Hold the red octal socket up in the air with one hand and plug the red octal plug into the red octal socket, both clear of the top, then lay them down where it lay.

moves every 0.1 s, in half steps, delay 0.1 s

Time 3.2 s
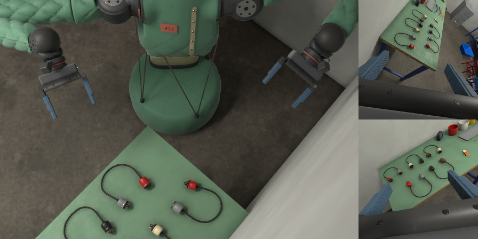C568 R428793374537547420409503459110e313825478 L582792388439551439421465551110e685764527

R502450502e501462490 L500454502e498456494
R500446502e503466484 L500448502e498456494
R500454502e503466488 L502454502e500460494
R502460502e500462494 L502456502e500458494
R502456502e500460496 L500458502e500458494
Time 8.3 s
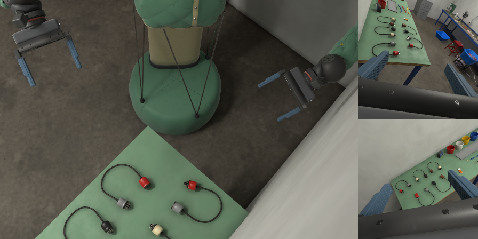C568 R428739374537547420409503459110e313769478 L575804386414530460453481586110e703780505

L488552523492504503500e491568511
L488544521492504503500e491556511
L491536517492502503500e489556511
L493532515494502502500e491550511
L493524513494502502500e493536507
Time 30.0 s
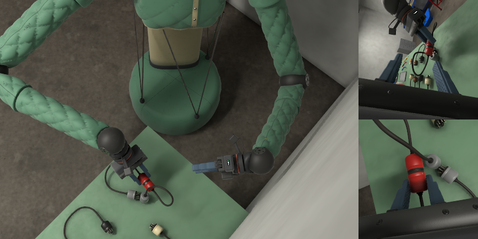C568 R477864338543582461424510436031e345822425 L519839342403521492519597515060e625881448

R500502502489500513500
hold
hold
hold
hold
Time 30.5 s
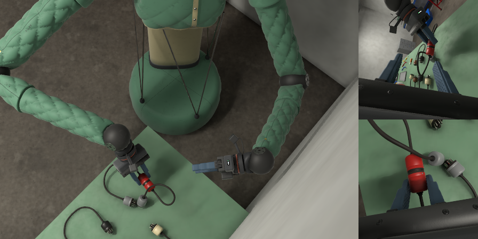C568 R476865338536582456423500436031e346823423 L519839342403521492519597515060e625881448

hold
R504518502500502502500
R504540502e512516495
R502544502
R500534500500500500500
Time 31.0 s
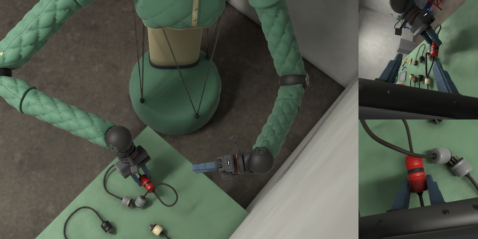C568 R477871338535583456423499437031e347825423 L519840342403521492519597515060e625881448

R502526502
R502518502
R502510502
R502504502
hold
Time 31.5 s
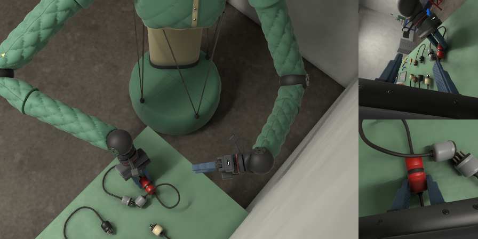C568 R477878338535583457423500436031e348828424 L519839342403521492519597515060e625881448

R500498502
hold
hold
R502498502500500500524
hold
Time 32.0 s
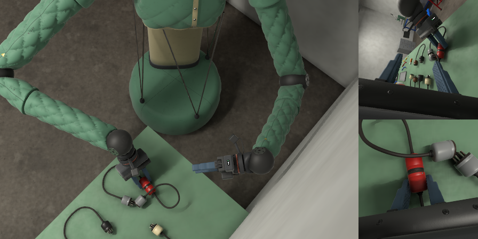C568 R477878338536583457423500436031e348828424 L519839342403521492519597515060e625881448

hold
R502496502
R502492502
R500480504
R497462508
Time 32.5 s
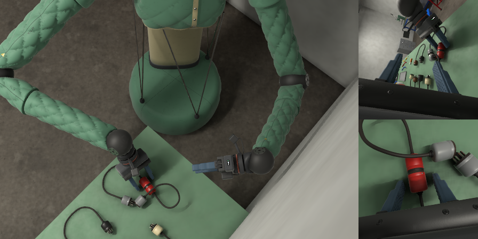C568 R477877338536583457423500436055e348828424 L519839342403521492519597515060e625881448

R491436515
R486416521
R484404525e480454498
R482410527
R484428523
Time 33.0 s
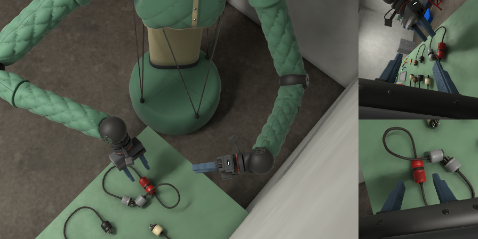C568 R473857343536583456423500437055e343819425 L519839342403521492519597515060e625881448

R489450517
R495468510
hold
hold
L502496502
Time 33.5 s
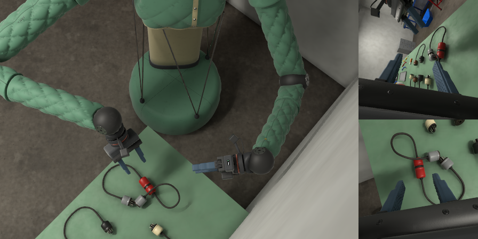C568 R471848346536583457423500436055e340814427 L519840342403521492519597515060e625881448

hold
hold
hold
hold
hold
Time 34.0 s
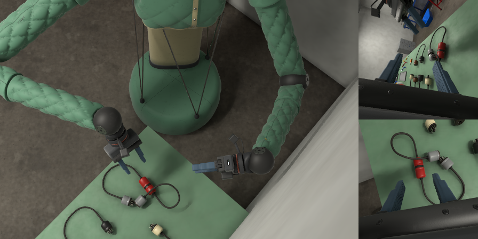C568 R471848346536583457423500436055e340814427 L519839342403521492519597515060e625881448

hold
hold
hold
hold
hold
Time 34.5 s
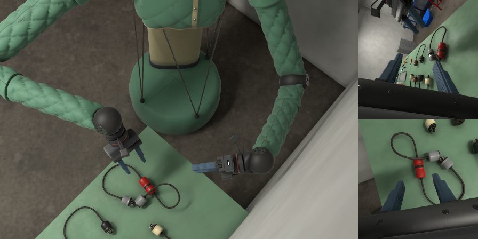C568 R471848346536583457423500436055e340814427 L519839342403521492519597515060e625881448

done
